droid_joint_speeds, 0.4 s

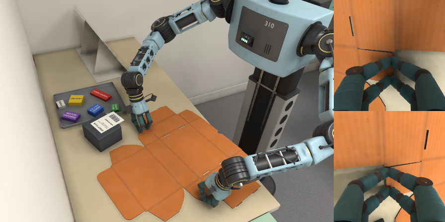R joints 47 43 -68 78 80 -65 -63, 497 -192 19, 0 34 -94, 0 94 34, 0, tips 19 -6 131, 19 4 129, -19 5 130, -19 -5 130. L joints 39 41 -54 77 73 -72 -68, 500 210 20, 0 -33 -94, 0 94 -33, 0, tips 18 6 131, 19 -4 129, -19 -4 129, -19 7 130. Torso joints 753. Base. Camera 966 541 858, -48 -59 -65, -79 61 3

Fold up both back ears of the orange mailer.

[0.10, 0.05, 0.03, 0.21, 0.00, -0.14, 0.19, 1.00, 0.000, -0.013, 0.012, 0.000, 0.022, 0.019, 0.000, 0.022, 0.019, 0.000, -0.023, 0.019, 0.13, 0.08, -0.06, 0.23, 0.06, -0.11, 0.21, 1.00, 0.000, 0.010, 0.009, 0.000, -0.018, 0.014, 0.000, -0.018, 0.014, 0.000, 0.019, 0.015, -0.002, 0.000, 0.000, 0.000]
